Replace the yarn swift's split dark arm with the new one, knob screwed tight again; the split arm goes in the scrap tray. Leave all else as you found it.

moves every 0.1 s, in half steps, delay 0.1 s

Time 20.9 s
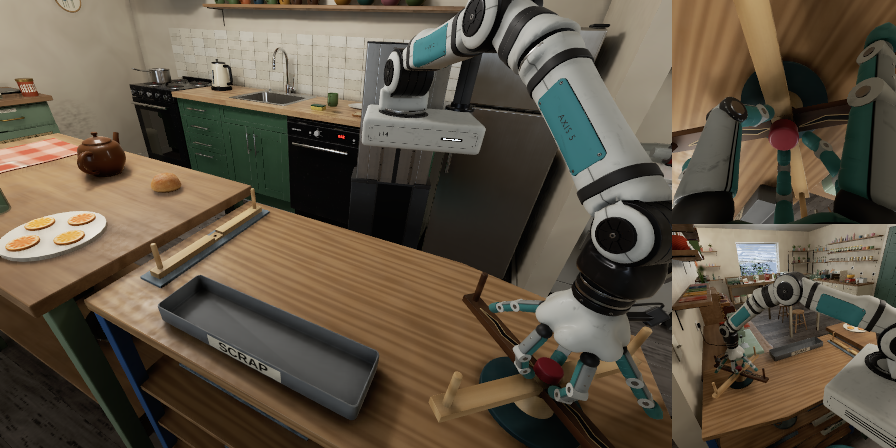C531 R587608321500600501416500446048t500468646i611464631m519526647r481526647l388463629e569493406

R499496502498604500500
R499498502500604500500
R499498502500602500500
R499498502500602500500t500501500m499499500r501499500
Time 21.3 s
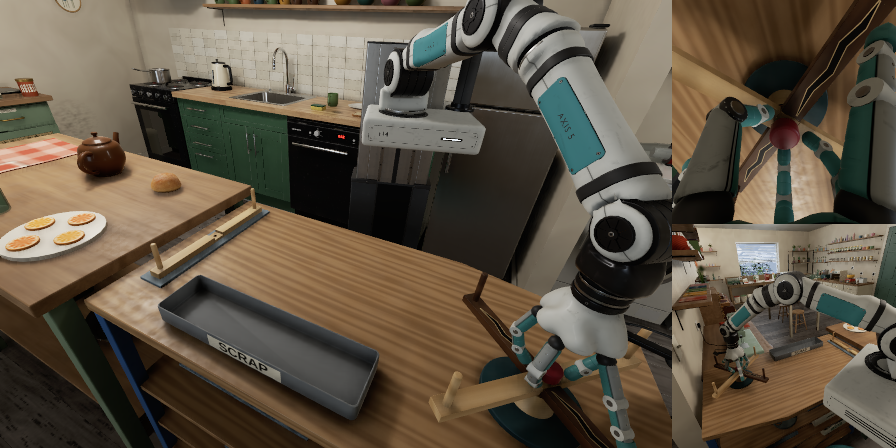C531 R586607321500600500405500531048t500468646i611464631m519526647r482526647l388463629e568492407

R499496502500604500500t500504500m497496500r503496500
R499496502500602500500t500507500m495494500r505494500
R499498504500572500500t500510500m497496500r503496500
R497500505500530500500t500505500m497496500r503496500
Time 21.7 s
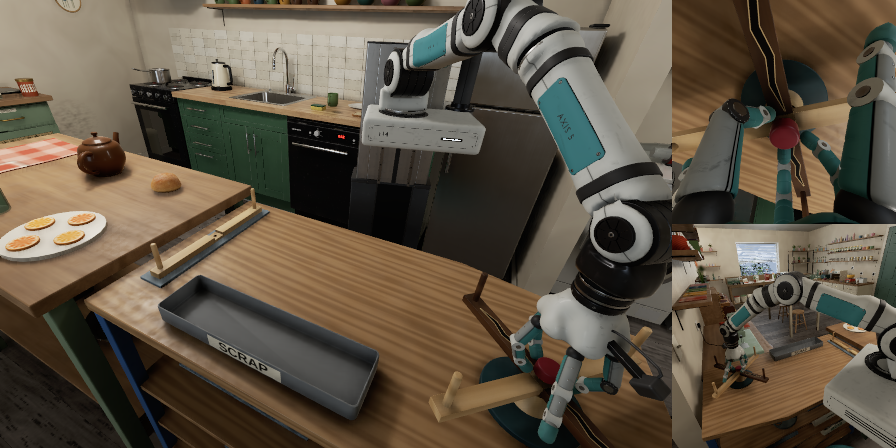C531 R586607321500600501452500588038t500473646i611464631m516522647r485522647l388463629e568492407

Rt500504500m497496500r503496500
R497498503500498500500t500506496i501500499m496494497r504494497l501501501
R499498502500468500500t500516491i498501502m491488492r508489492l503501503
R499498502500426498500t500521488i495502504m489485490r510486490l506502505
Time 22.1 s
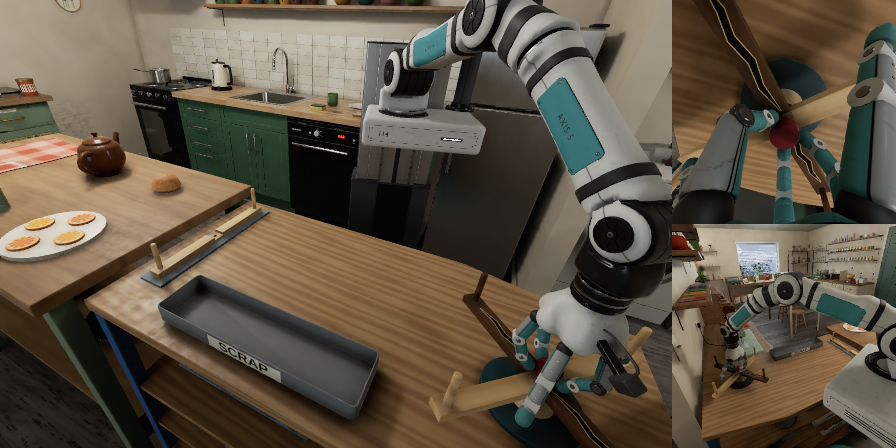C531 R586607321500600501458500591031t500476647i611464631m514520647r487518647l388463629e568492407

R499496502500402498500t500519489i493502506m491485491l506502505
R499496502498396500500t500522486i493502505m490482488r512485489l506502505
R499496502498396500500t500523486i494502505m490481488l506502505
R499496502500396498500t500523486i494502504r512484489l506502504
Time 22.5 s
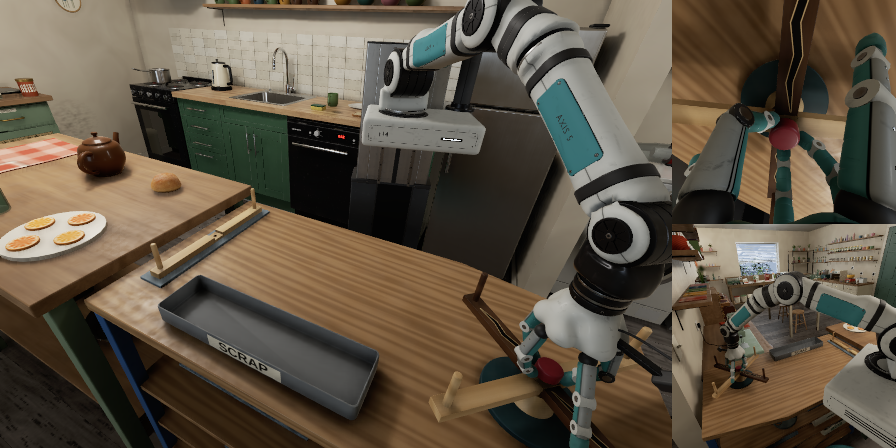C531 R586608321500600500407500536028t500478645i603467637m512520646r487517645l395466635e568492407

R499496502500396498500t500524485i495502504m489479487r512483488l506502504
R499496502500396500500i497501502l506502504
R500496502500396500500i498501501l507502504
R500496502500396498500i500500499l507502504
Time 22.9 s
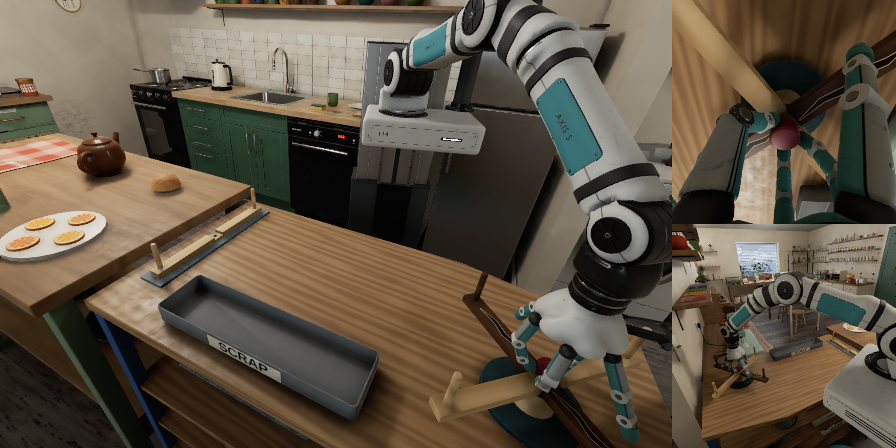C531 R586608321500600501409500459028t500478645i598468641m512520646r487517645l402468640e568492407

R499496502500396498500m490479487l507502504
R501496504500396498500
R501496504500396500500
R501496504500396500500
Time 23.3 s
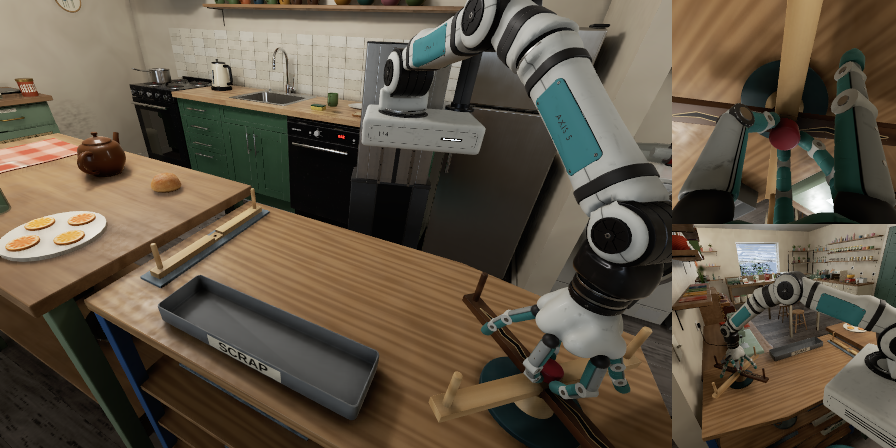C531 R586608321501600500456501410028t500478645i595470643m512520646r487517645l409470644e568492407

R501496504500396498500
R501496504500396498500
R499496504500396500500m491478486r513484488l501501500
R501496504500396500500
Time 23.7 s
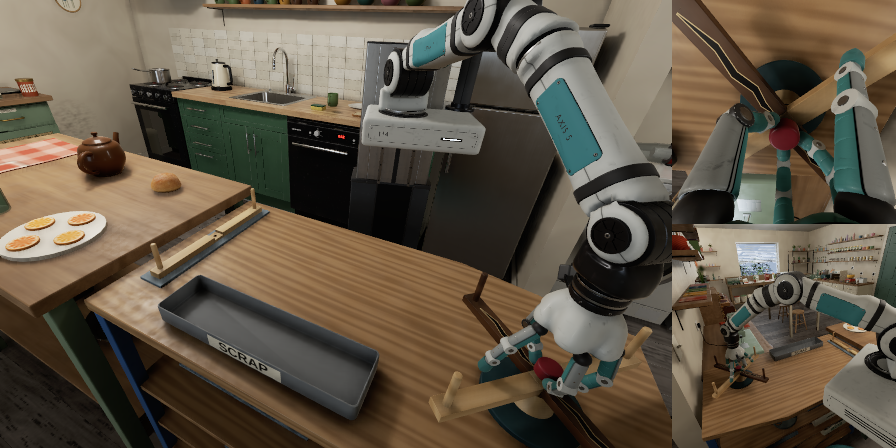C531 R586608321501600500534500406028t500478645i595470643m512520646r487517645l410470645e568492407

R501496506500398500500
R499496506500398498500
R499496506500396498500
R499496506500396500500
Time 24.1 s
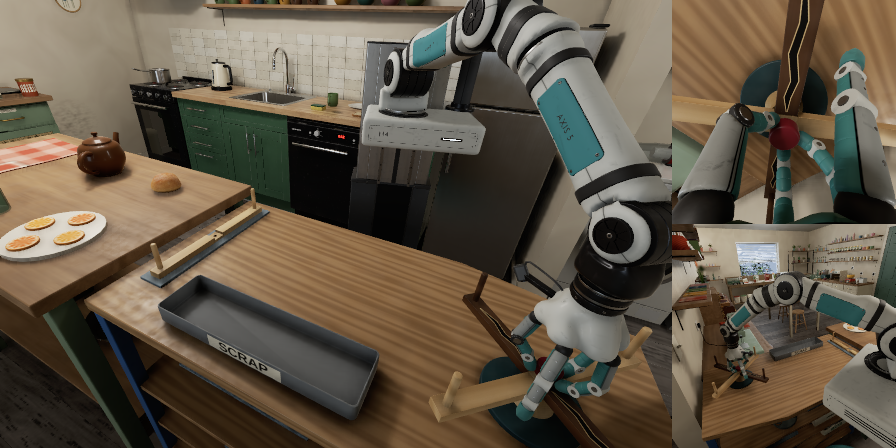C531 R586608320501600500590500457028t500478645i595470643m512519646r487517645l411471645e568492407

R499496506500396500500
R499496506500396500500m491477486
R499496506500396500500
R497496507500396500500
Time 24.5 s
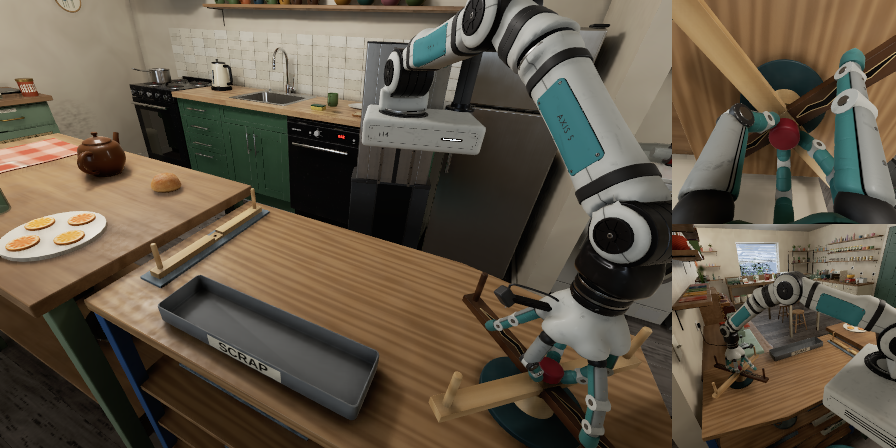C531 R586608321500600500590500544028t500478645i595470643m513519646r487517645l411471645e568492407

R497496505500396498500
R497496505500396498500t500514492i503499498m494487493r507491494
R497496505500396500500t500501500i501500500m499499500r500499500
R497496505500412500500t500499500m500501500r499500500
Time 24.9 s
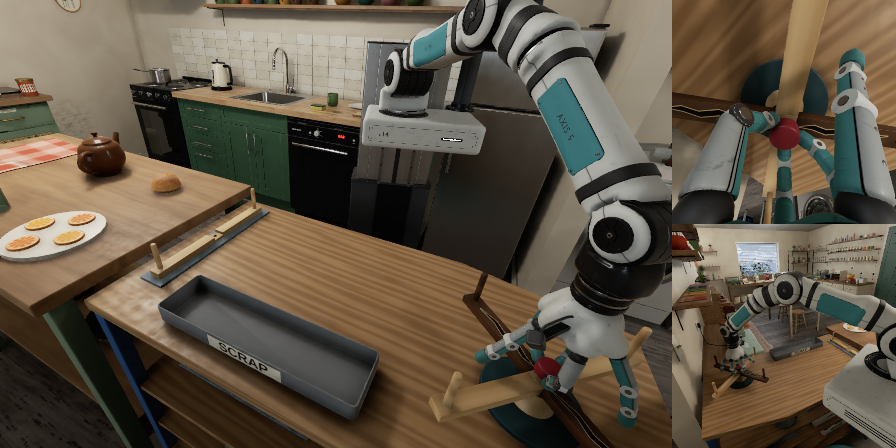C531 R587608321501600500541500591028t500478645i595470643m513519646r488517645l411471645e568492407

R497496503500454500500r500501500
R499498502500488500500t500500499m501500499r500501499
R499498502t500500499i499500500
Rt500496500i503499498m504503500r497505500l496499498
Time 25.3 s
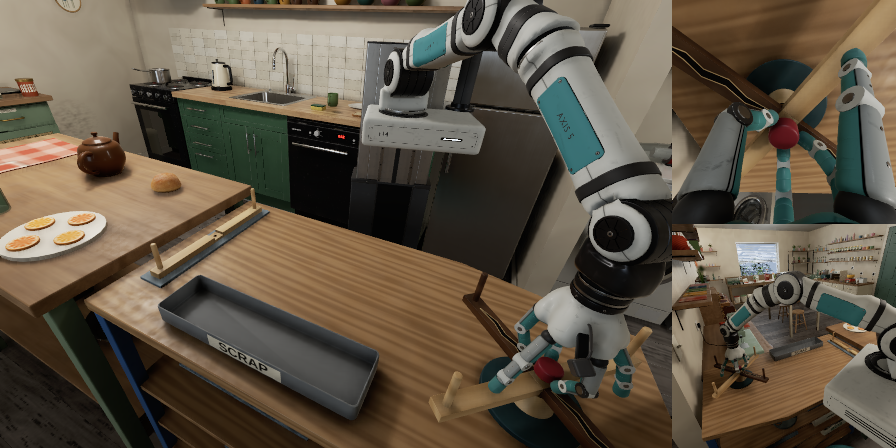C531 R586607321500600500501500600033t500475646i595470643m513521646r486518645l411471645e568492407

Rt500493500i511496493m506506500r496506501l488496493
Rt500493501i514495490m504505501r496506502l487496492
Rt500496501i511496491l484495490
R499498502500516500500i508497493
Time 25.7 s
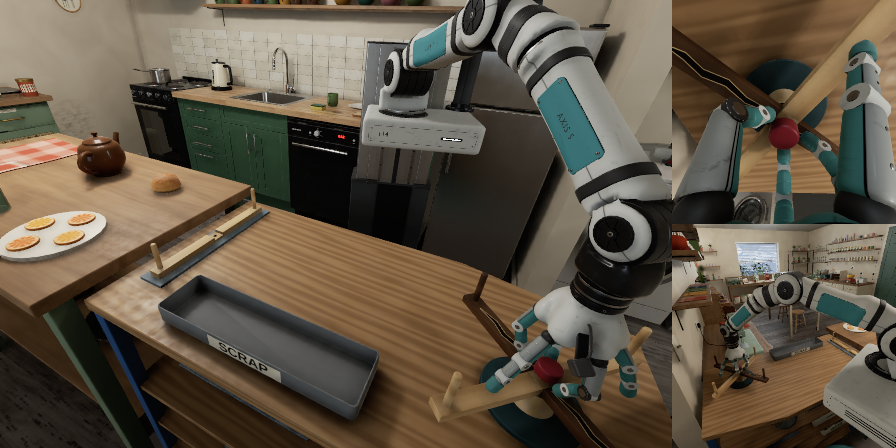C531 R586607321500600500501500600046t500468646i605466636m518526646r482524646l400468639e568492407

R499498502500556500500i506498494r499501500l492497494
R499498502500590500500i506498494l495498495
R499496502500602500500i504499496
R499496502500604500500r500501500
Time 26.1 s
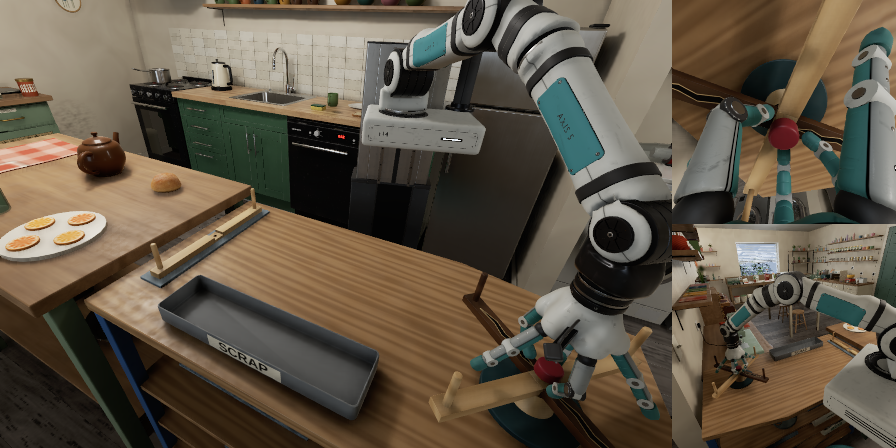C531 R586607321500600501548499588048t500468647i609465633m518526647r481525647l389464631e568492407

R499498502500604500500
R499498502500604500500
R499498504500604500500
R499498502500604500500
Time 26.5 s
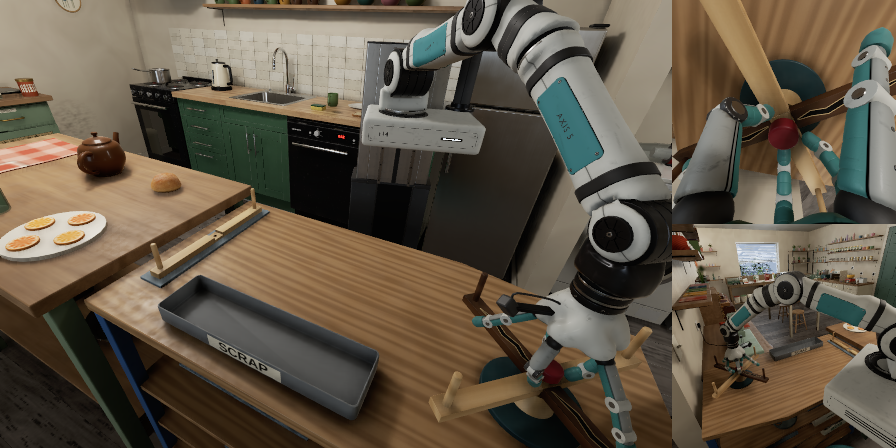C531 R586607321500600500593499536048t500468647i609465633m518526647r481526647l388464629e568492407

R499498502500604500500
R499498502502604500500
R499496502502602500500
R497496503500602500500
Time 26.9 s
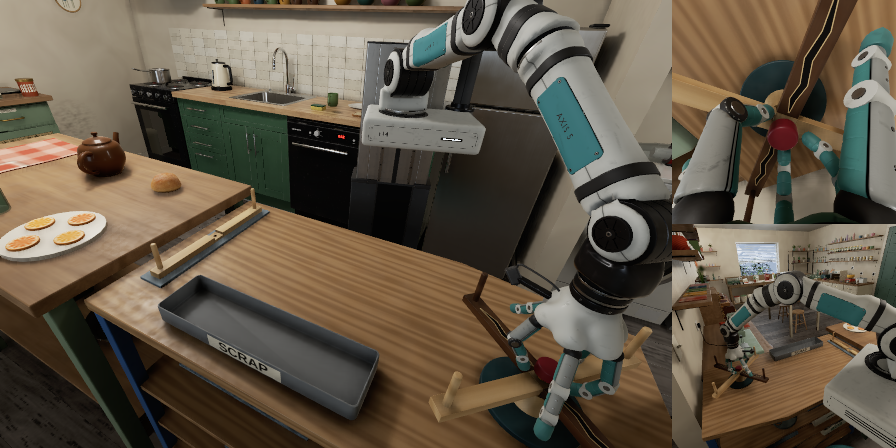C531 R586607321501600501587500450048t500468647i609465633m518526647r481526647l388464629e568492407

R497496503500604502500
R499498502500604500500
R500498502500604500500
R499498502500604500500
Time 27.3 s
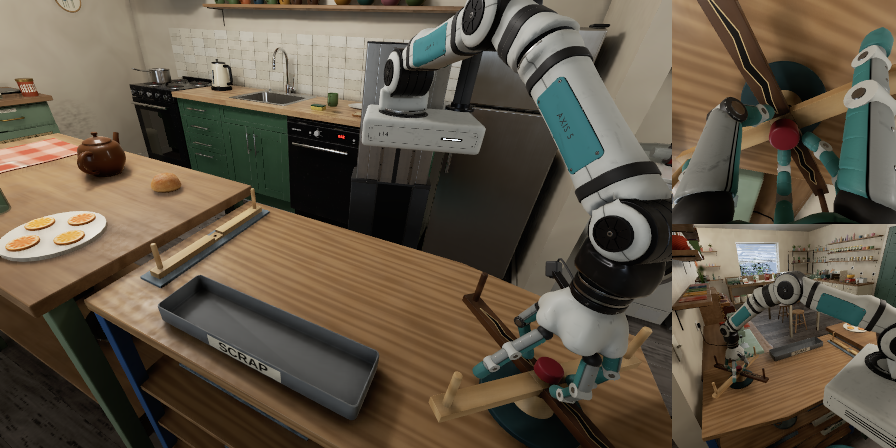C531 R586607321501600500525500403048t500468647i609465633m518526647r481526647l388464629e568492407

R499498502500604500500
R499498502500604500500
R499496502500604500500
R499498504500604500500
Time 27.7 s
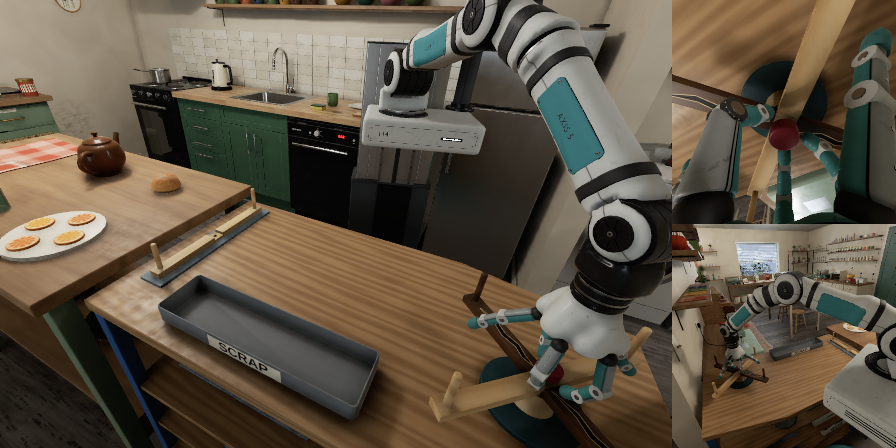C531 R586607321500600500457500410048t500468647i609465633m518526647r481526647l388464629e568492407

R497498503500602500500
R497498503500602500500
R499496502500604500500
R499496502500604500500
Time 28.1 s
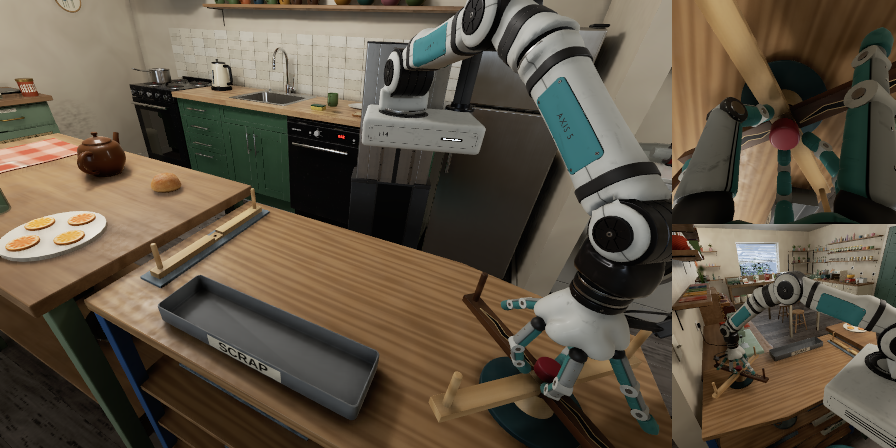C531 R586607321500600500406500467048t500468647i609465633m518526647r481526647l388464629e568492407

R499498502500604500500
R499498502500604500500
R499498502500604500500t500502500m499498500r501498500
R499496502500604500500t500506500m497496500r503496500
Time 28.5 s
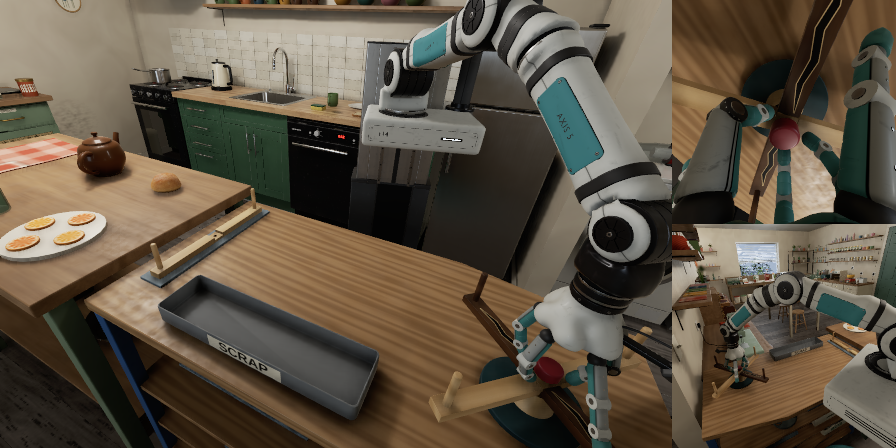C531 R586607321500600500411500545048t500468647i609465633m518526647r481526647l388464629e568492407

R499496502500598500500t500509500m495493500r505493500
R499498504500564500500t500505500m497496500r503496500
R499498504t500505500m497495500r503495500
Rt500503499m499498499r501498499
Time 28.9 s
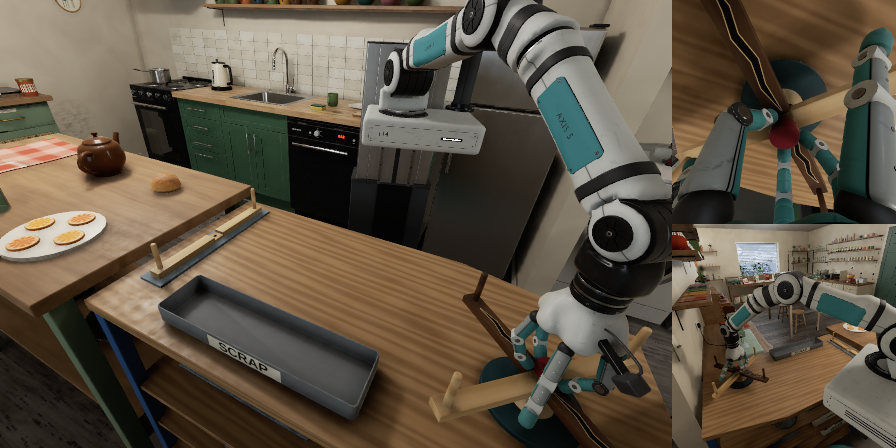C531 R586607321501600500458500591035t500475647i609465633m515521647r485521647l388464629e568492407

R499498502500494500500t500512494i502499498m495492495r505492495l502501502
R499498502500460500500t500519489i499500501m491487491r509487491l504501504
R497496505500420500500t500523487i496501503m489484490r511485490l506502505
R497496505500400500500t500525484i495502504m488482488r513483488l506502505
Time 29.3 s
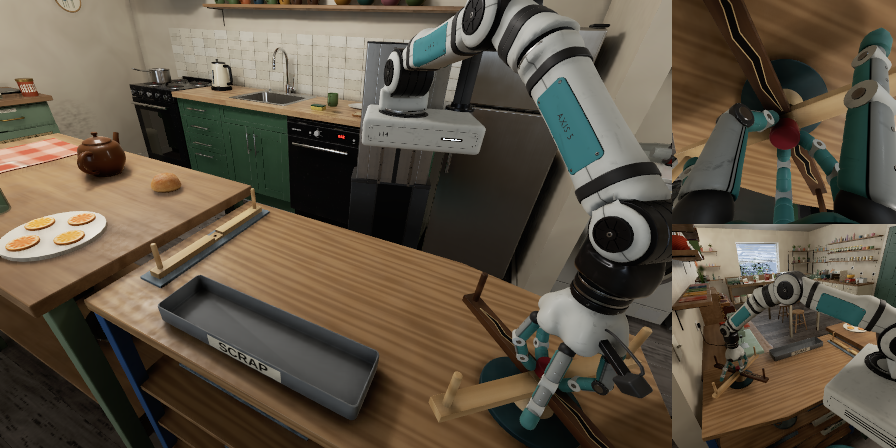C531 R586607321500600500448500585030t500477646i608465634m513519645r486518645l389464631e568492407

R499496502500396500500t500526483i494502504m488481487r514482487l506502505
R499494502500396498500i494502504l506502505
R499494502500396498500t500526483i494502504m488479486r514482487l506502504
R498494500498396499500i493502504m489477486l506502504
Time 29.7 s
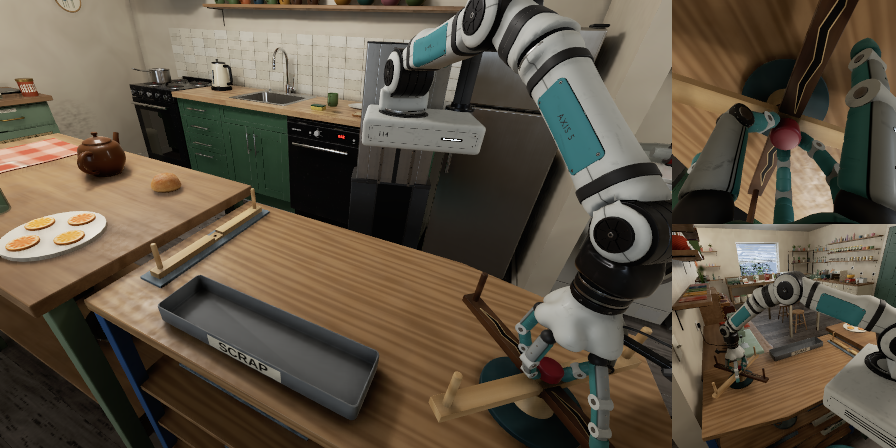C531 R586608321500600501403500524028t500478645i601467639m511520645r487517645l396466636e568492407

R498494500498396499500t500526483i493502504r515483487l507502504
R500494502500396500500i494502503l507502504
R500494502500396500500i495502503l507502504
R500494502500396498500i496501502m490476485l507502503
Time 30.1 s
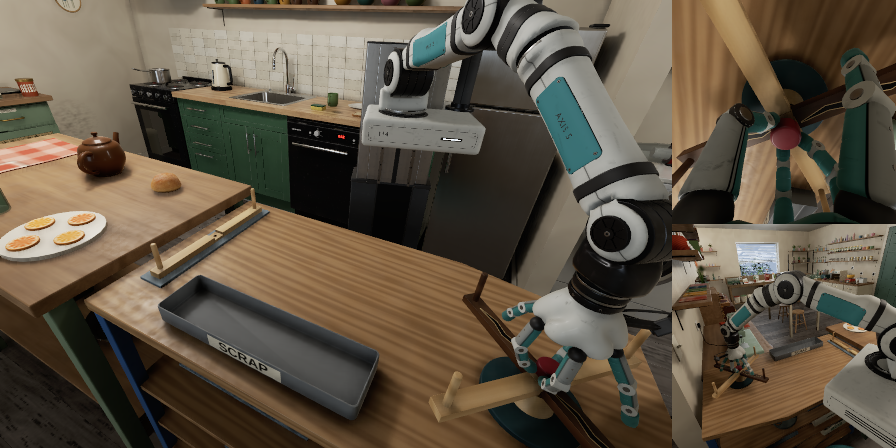C531 R586608321500600501415500448028t500479645i594470643m511520645r487517645l404469641e568492407

R500494502500396498500
R502494501500396498500
R503494503500396500500
R503494503500398500500
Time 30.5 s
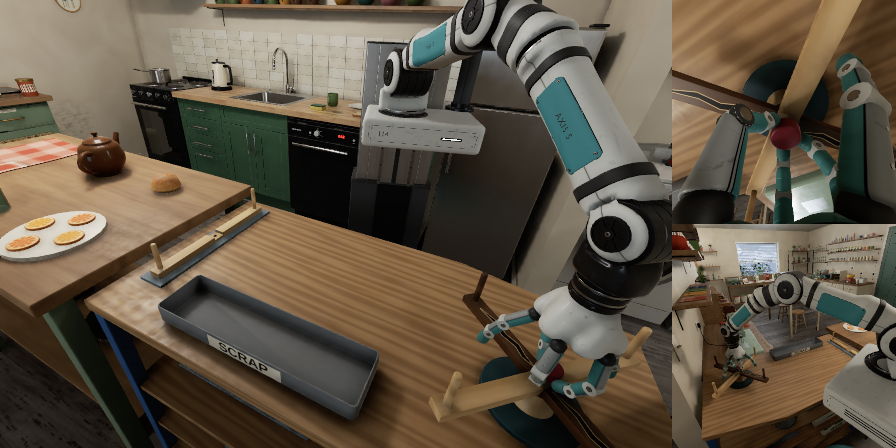C531 R586607321500600500488500401028t500479645i590471645m511520645r487517645l411471645e568492407

R503494505500396498500
R503494505500396498500t500525484i499500500m491476485r516484487l500500501
R503494505500396500500
R503494505500396500500
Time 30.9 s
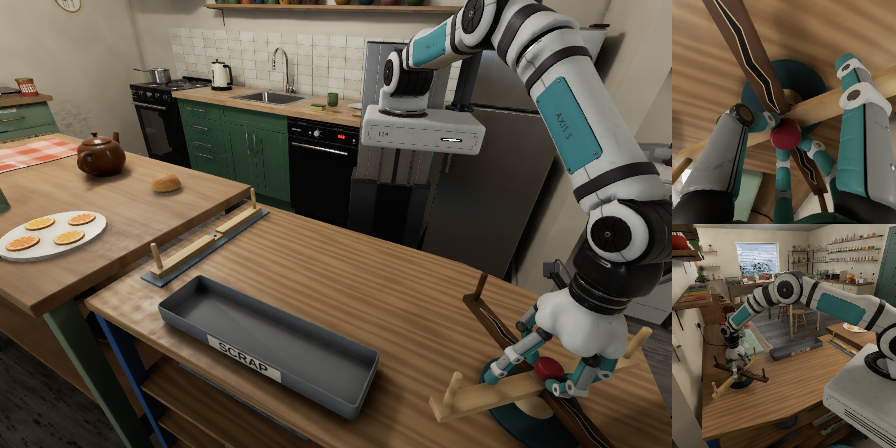C531 R586607320500600500562500421028t500479645i589471645m511520645r487517645l410471645e568491407

R502494508500396500500
R502494508500396500500
R500494508502396500500m492475485
R500494508502396500500
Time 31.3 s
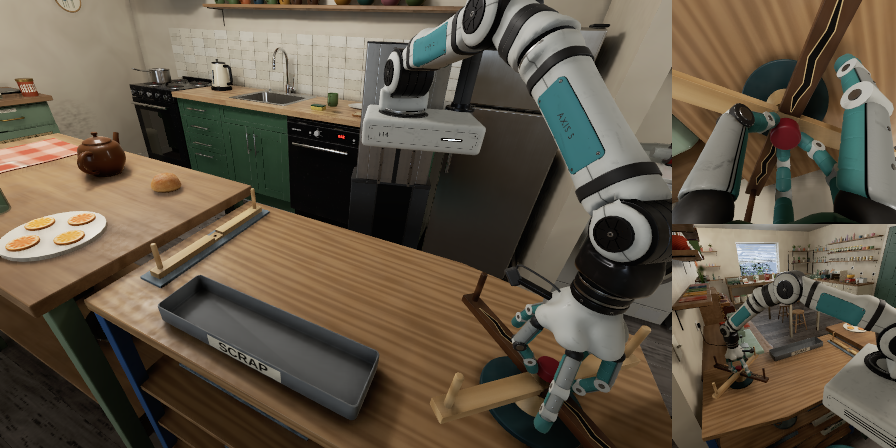C531 R586607320500600500599500489028t500478645i589471645m511520645r487517645l411471645e568492407

R497494507500396500500
R497494507500396498500
R496494507500396500500
R496494507500396500500t499524485m490477486r515485488
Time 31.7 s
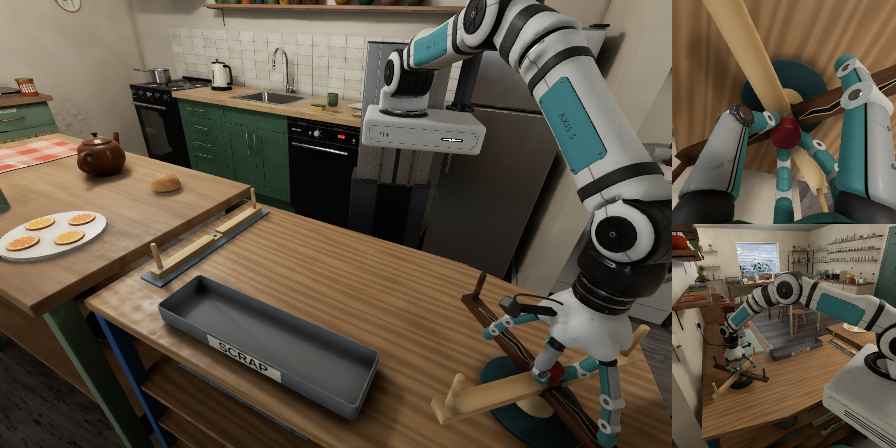C531 R587607321501600500583499556028t500478645i589471645m512519645r487517645l411471645e568491407

R495494505500396500500t500512494m495488494r508493495
R493494506500398500500t500500499m500500501r500500501
R493496504500420500500t500499500m501500500r500501500
R495496503500462500500m501500500
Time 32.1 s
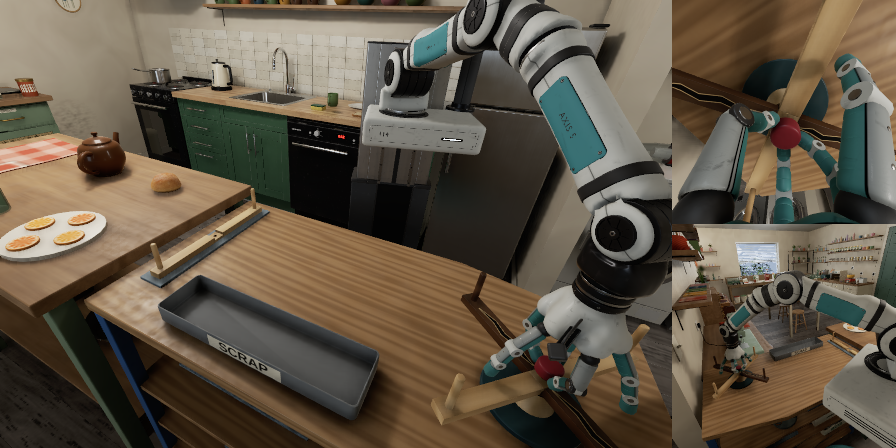C531 R587607321500600500511500599031t500476646i589471645m512521646r486518646l411471645e568491407

Rt500500499m502500499r500500499
Rt500500499m501501499r500501499
Rt500495499i503499499m504504499r497504499l497499499
Rt500493501i512496493m505505501r496507500l487496492
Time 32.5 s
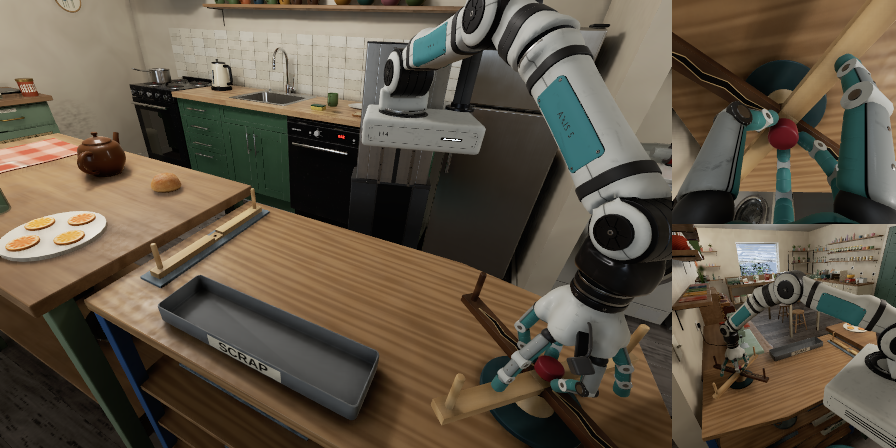C531 R586607321500600500502500600034t500475645i589471645m513522645r485520646l411471645e568491407

Ri513496492m504504501l487496492
R499498502500524500500i513496492m503502501l487496492
R499498502500566500500i511497492r499501501l488496491
R499498502500594500500i509497493l490497492
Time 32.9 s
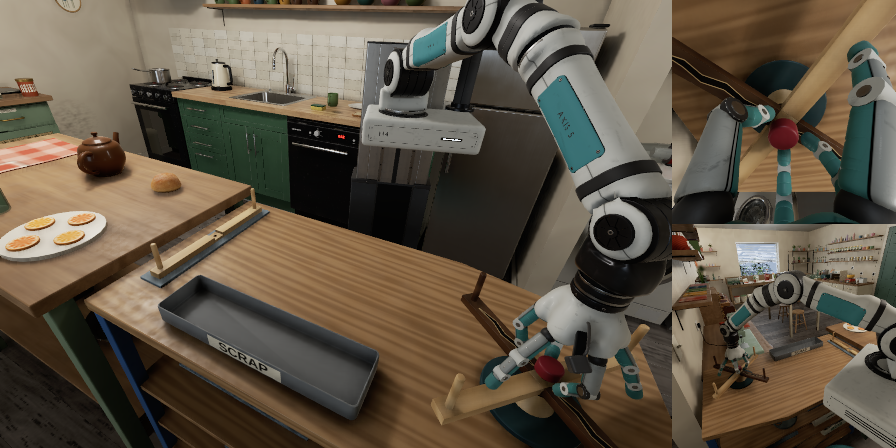C531 R586607321500600500517500599047t500469646i604466637m518526646r481526646l396466637e568491407

R499498502500602500500i507498494
R499498502500604500500i505498496
R499498502500604500500l498499498
R499496502500604500500
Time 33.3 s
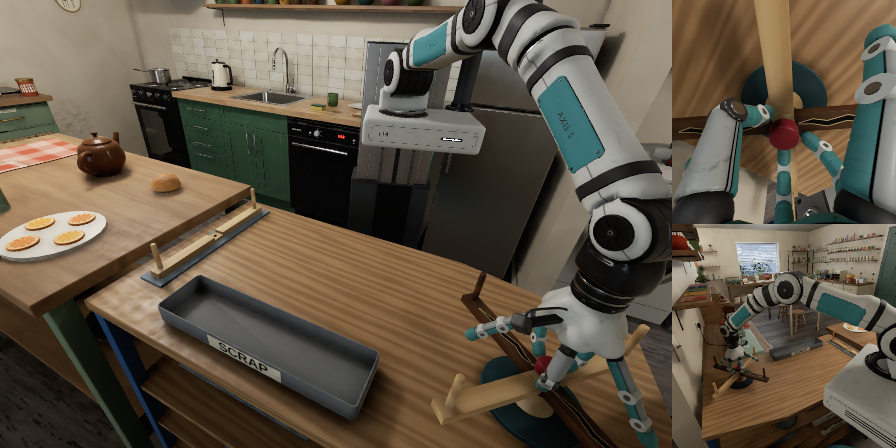C531 R586607321500600500581499558047t500468646i612463629m518526646r481526647l388464630e568491407

R499496502500604500500l499500499
R499498502500602500500
R499498502500602500500
R499498502500604500500
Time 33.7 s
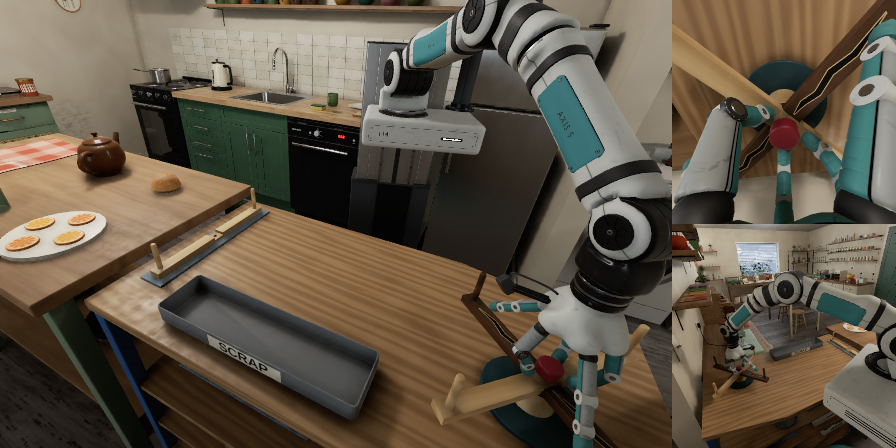C531 R586607321500600500599500483047t500468646i613463629m518526646r481526647l387464629e568491407

R499496502500604500500
R499496502502604500500
R497498503502604500500
R497498503500604500500
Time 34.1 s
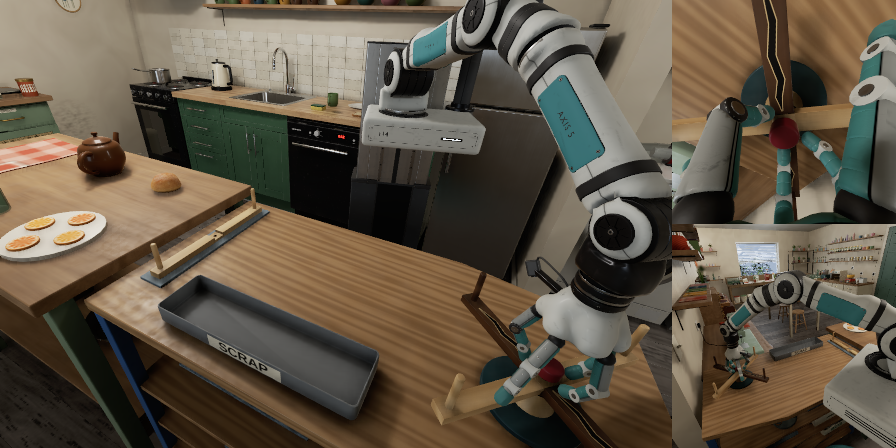C531 R587607321500600500565500424047t500468646i613463629m518526646r481526647l387464629e568491407

R499498502500602500500
R499496502500602500500
R499498502500604500500
R499498502500604500500
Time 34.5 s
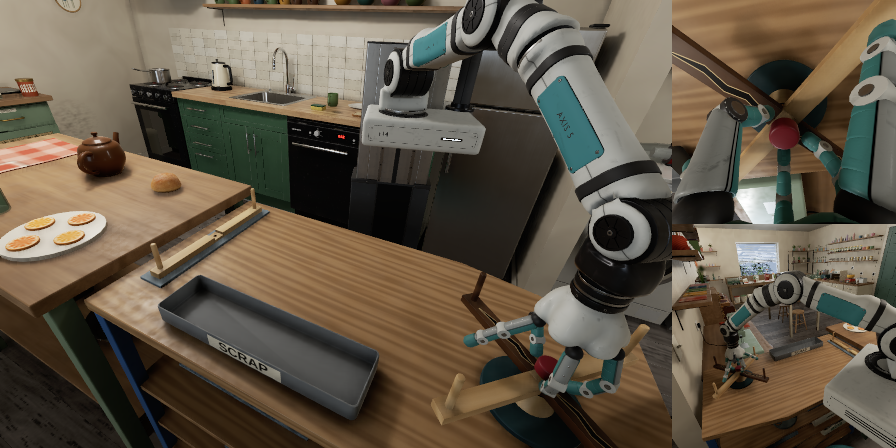C531 R586607321500600500491500400047t500468646i613463629m518526646r481526647l387464629e568491407

R499498504500604500500
R499496502500604500500
R499496502500604500500
R499498502500604500500
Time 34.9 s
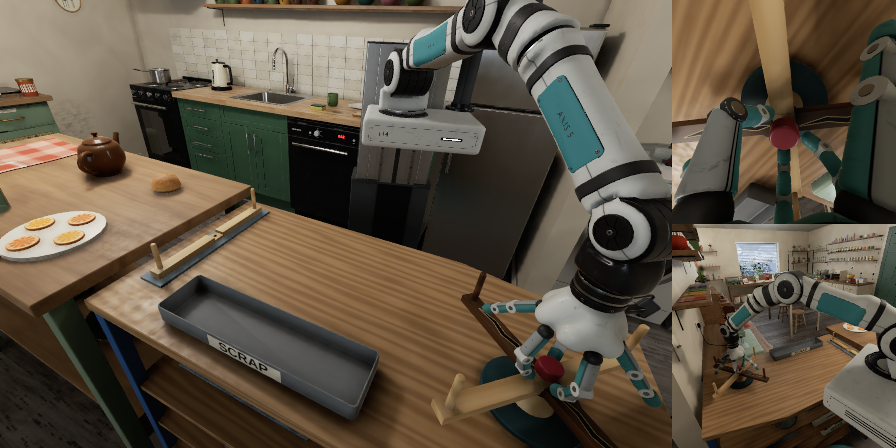C531 R586607321500600500416500445047t500468646i613463629m518526646r481526647l387464629e568491407

R499498502500602500500
R499498502500602500500
R499498502500604500500
R499498502500604500500
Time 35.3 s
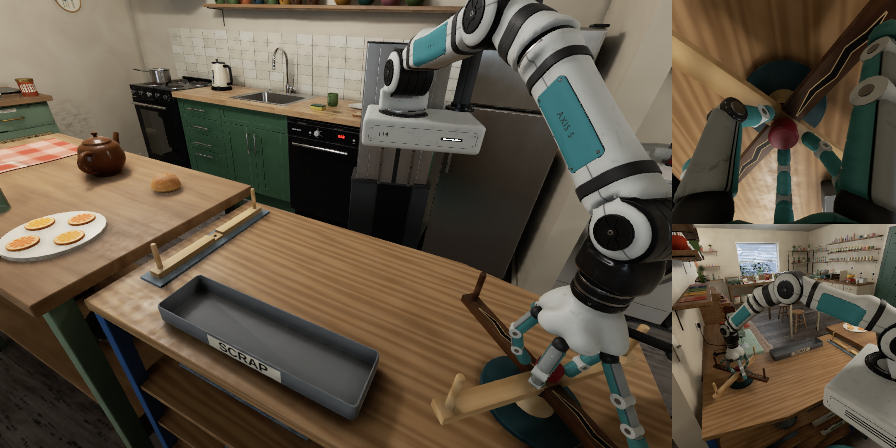C531 R586607321500600500402500521047t500468646i613463629m518526646r481526647l387464629e568491407

R497496503500604500500t500502500m499499500r501498500
R497496503500604500500t500505500m497496500r503495500
R499498504500594500500t500508500m495493500r505493500
R501498504500554500500t500504500m495492500r503496500
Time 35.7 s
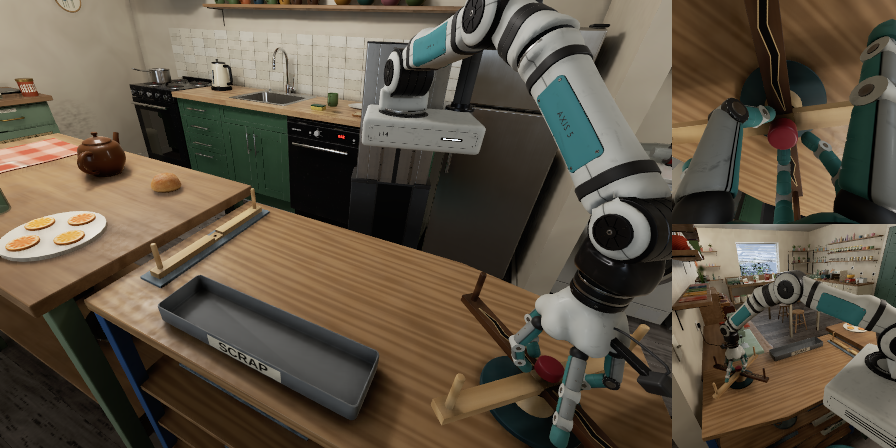C531 R586607321500600500439500579044t500470646i613463629m518525646r482524647l387464629e568491407

R503498503500516500500t500504500m498496500r503496500
Rt500501500m500500499r501499500
R499498502500490500500t500512494i498501502m494493495r507491495l503501503
R499498502500452500500t500520489i495502505m489486491r511485491l506502505
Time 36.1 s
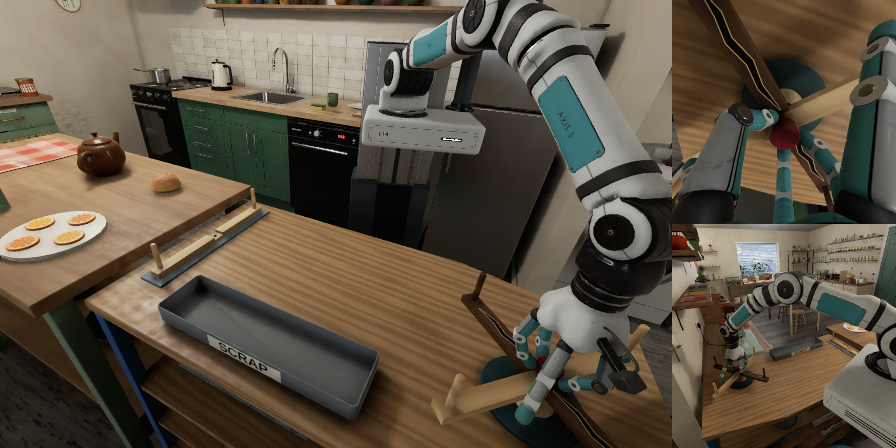C531 R587607321500600500459500591033t500475647i613463629m515519647r485520647l387464629e568491407

R499496502500414500500t500516491i493503506m491488493r509488492
R499496504498398500500t500518490i493502506m491486492r511486491l506502505
R499496504498396499500t500520488i494502505m489485490r512484489l506502505
R499496502500396498500t500523486i494502505m487483488r513482487l506502505
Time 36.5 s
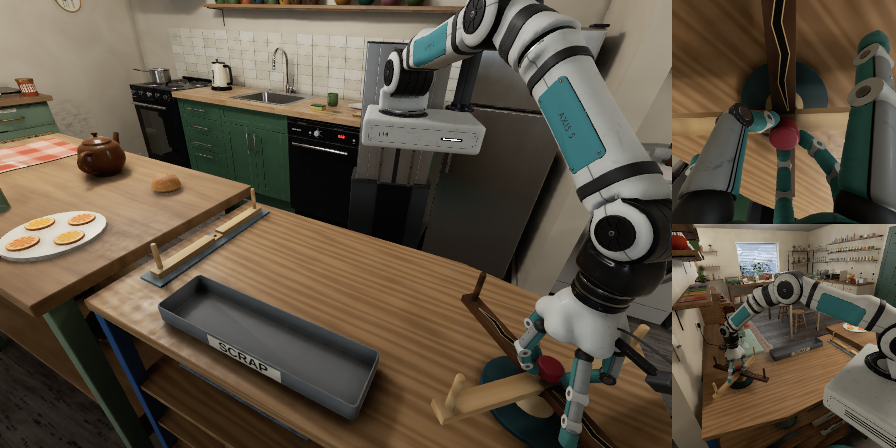C531 R587607321500600500413500548029t500478645i606466636m514518645r487519646l394466635e569491407

R499496502500396500500t500526483m485481486r514480485l506502504
R499494502500396500500l506502504
R500494502500396500500l505501503
R499494502500396500500r515479485l506502503
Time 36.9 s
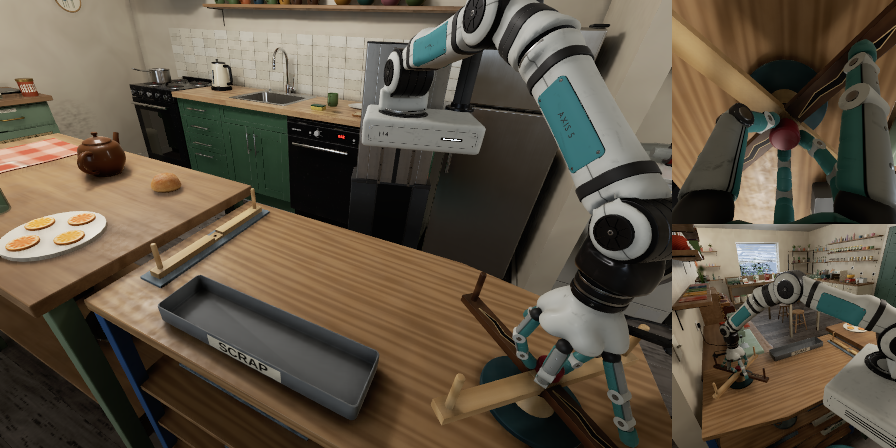C531 R587607321500600500402500481029t500478645i601467639m513518645r487519646l401468640e569491407

R499494502500396498500
R500494502500396498500m485480486r515479484l505501502
R500494502500396500500l505501502
R501496504500396500500t500526483m486480486l504501502
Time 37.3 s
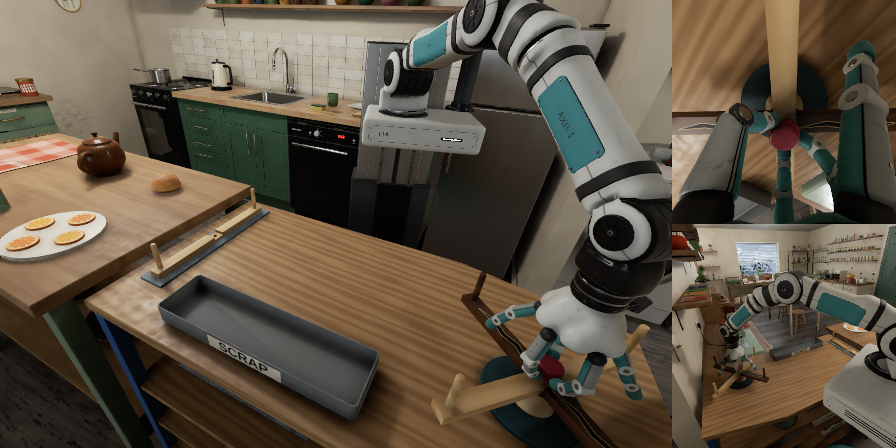C531 R587607321500600500453500412028t500478645i600467640m512518645r486518646l408470643e569491407

R499496504500396498500r516479484
R499494504500396498500
R499494504500398500500
R499494504500398500500
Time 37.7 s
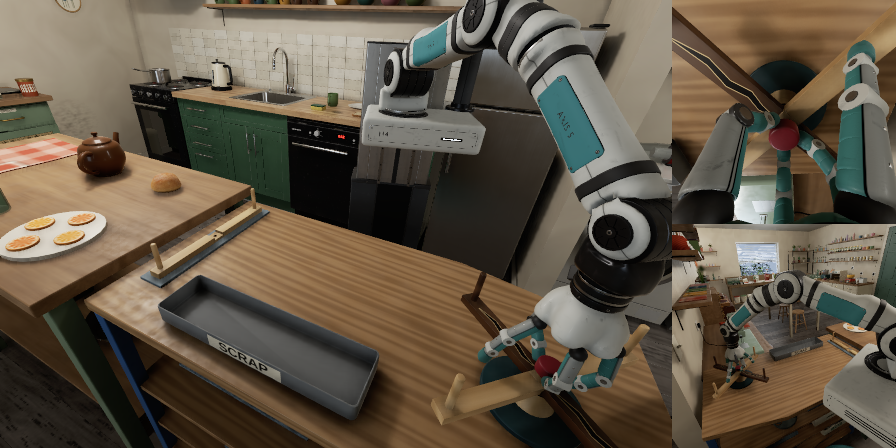C531 R587607321500600500521500402028t500478645i600467640m512518645r486518646l411471645e568491407

R501494504500396500500
R499494504500396500500
R499494504500396500500
R499496502500396500500
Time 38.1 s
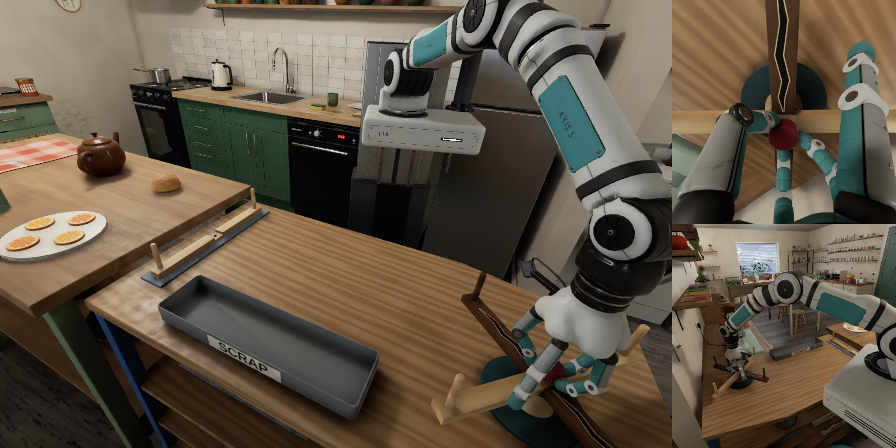C531 R587607321500600500589500454028t500478645i600467640m512518645r486518646l411471645e569491407

R499498502500406500500
R499496504500444500500
R499494504
R499488504t500523485i499500501m488484488r514481486
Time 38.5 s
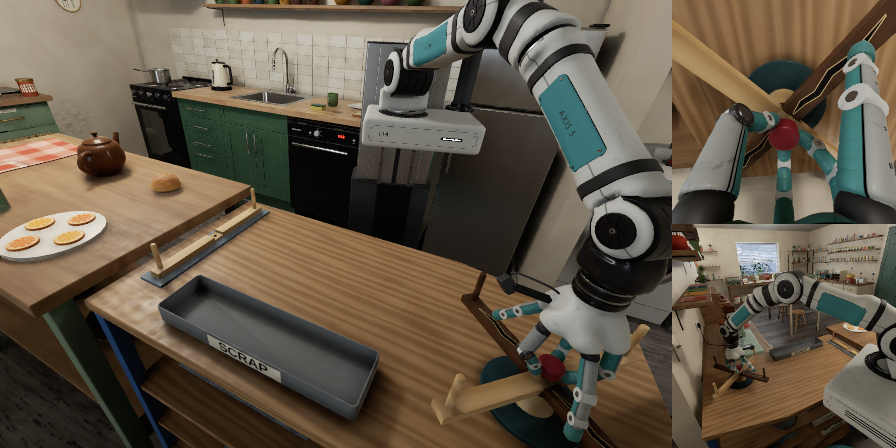C531 R587607321500600500600500507028t500478645i600467640m513517645r487518646l411471645e569491407

R499484504t500524484m487482487r515480485
R499488502t500526483m486481486r516479484
R499494502t500523486m487483488r514481486l501500500
Rt500518490m489488492r511485490l501501501
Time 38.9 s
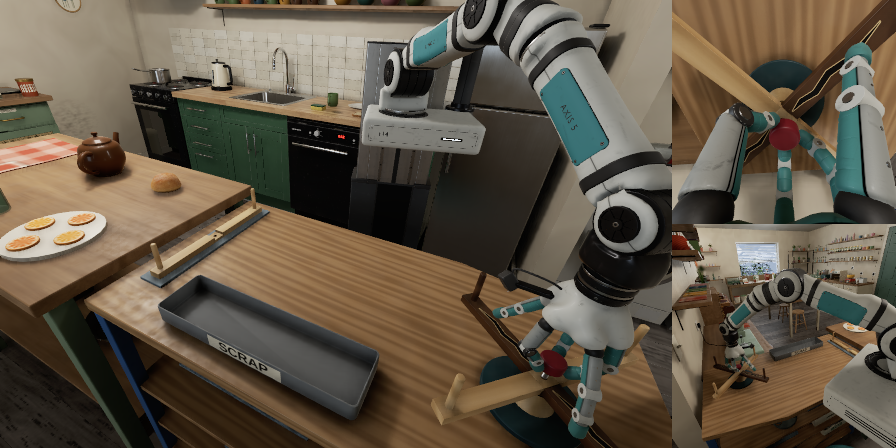C531 R587605321500600500600500507028t500478645i598468641m514517645r487519646l411471645e569490408

hold
R499496502
R499490502m488487491r510484490
R497482503
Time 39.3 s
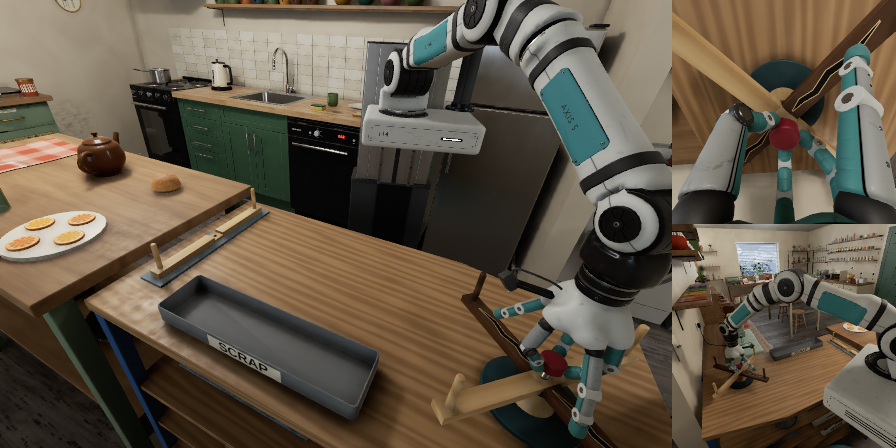C531 R587604321500600500600500507029t500478645i598468641m514518645r488519646l412472646e569489408

R489482507500504500500
R478486513500510500500r511485490l499499499
R466500520500518500500
R454514529500526500500
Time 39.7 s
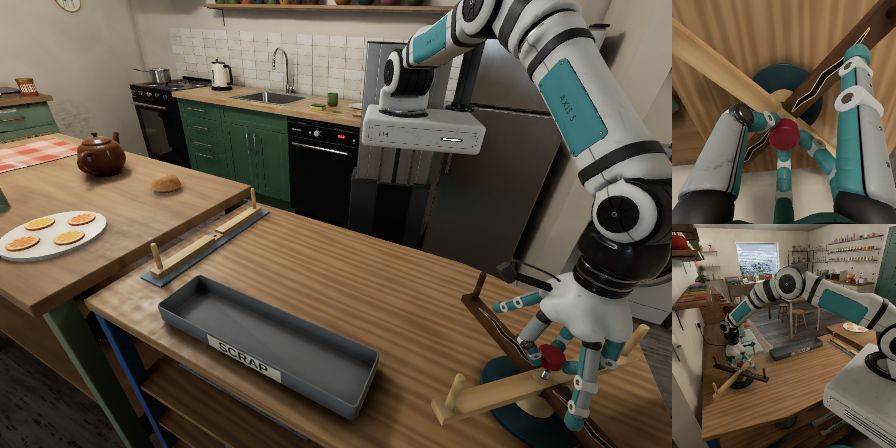C531 R584602323500600500600500502028t500478645i598468641m513518645r487518646l412471646e566485409

R441520537500530500500
R433518540500532500500
R430510543500534500500
R428504544500534500500
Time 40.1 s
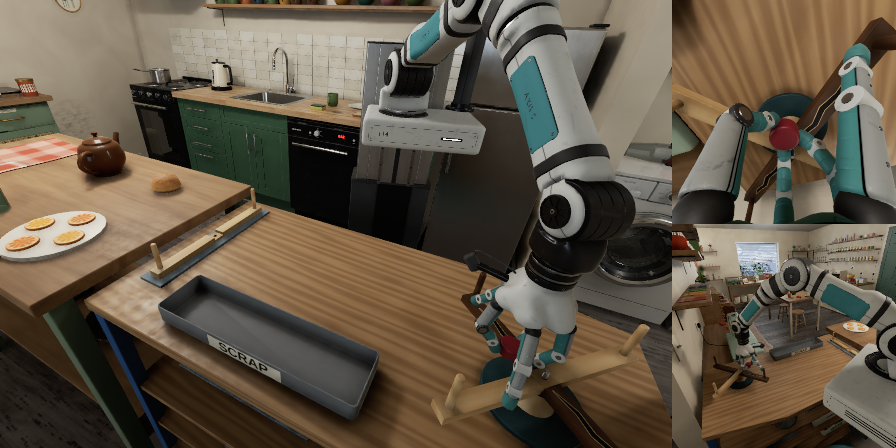C531 R571606330500600500598500478028t500478645i598468641m513518645r487518646l411471645e560480411

R430504541500534500500
R439512537500534500500
R453528528500532500500
R469544518500530500500
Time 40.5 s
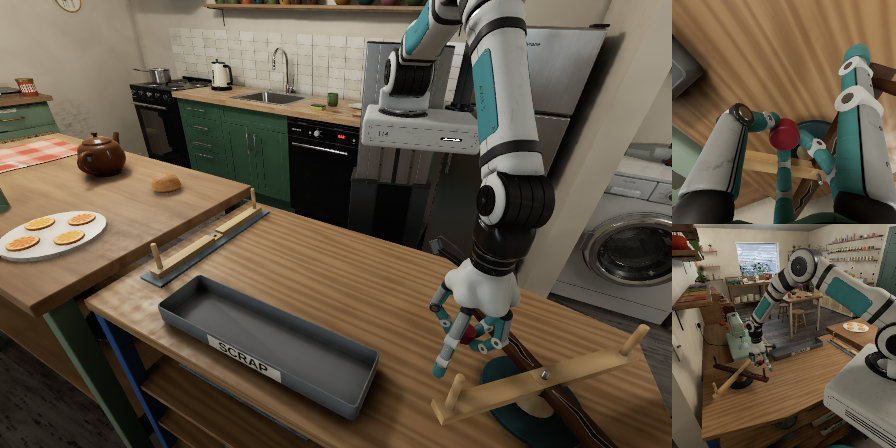C531 R558608338500600500590500456028t500478645i598468641m513518645r487518646l411471645e554476413

R484554512500524502500
R495554505500516502500
R500544502500508500500
R499532502t500512493m491491494r509490493
